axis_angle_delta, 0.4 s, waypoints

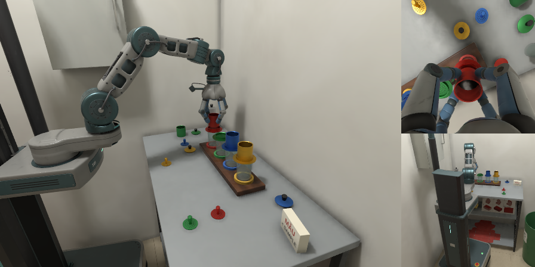R 659 167 164, 0 0 -100, 92 40 -1, 46, tips 0 -32 157, 32 0 157, 0 33 157, -33 0 157. Camera 453 -749 486, 14 91 -39, 99 -17 -3

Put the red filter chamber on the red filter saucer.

position: 0.0 -0.1 -0.2; rotation: 0.75 -0.58 0.34 0.2; gripper: 3.1; thumb: 0.0 1.0 -0.3; index: -1.4 0.0 -0.6; middle: 0.0 -1.6 -0.6; ring: 1.4 0.0 -0.5
